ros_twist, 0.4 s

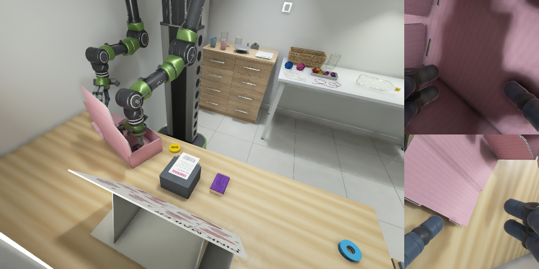R 464 -151 96, 60 30 -74, 67 33 67, 61, tips 0 -38 145, 12 41 147, -12 41 146. L 575 88 40, 2 -53 -85, -1 85 -53, 65, tips 0 42 145, 12 -41 147, -12 -41 147. Base. Camera 1028 607 619, -72 -26 -64, -39 92 7

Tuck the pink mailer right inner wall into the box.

right_twist: {linear: {x: 0.005, y: 0.005, z: -0.102}, angular: {x: 0.00, y: 0.00, z: 0.00}}
right_gripper: {position: 0.066}
right_thumb: {thumb_x: 0.000, thumb_y: -0.008, thumb_z: 0.000}
right_index: {index_x: 0.000, index_y: 0.000, index_z: 0.000}
right_middle: {middle_x: 0.000, middle_y: 0.000, middle_z: 0.000}
left_twist: {linear: {x: 0.000, y: 0.000, z: 0.000}, angular: {x: 0.00, y: 0.00, z: 0.00}}
left_gripper: {position: 0.092}
left_thumb: {thumb_x: 0.000, thumb_y: -0.003, thumb_z: 0.002}
left_index: {index_x: 0.000, index_y: 0.000, index_z: 0.000}
left_middle: {middle_x: 0.000, middle_y: 0.000, middle_z: 0.000}
cmd_vel: {linear: {x: 0.000, y: 0.000}, angular: {z: 0.000}}
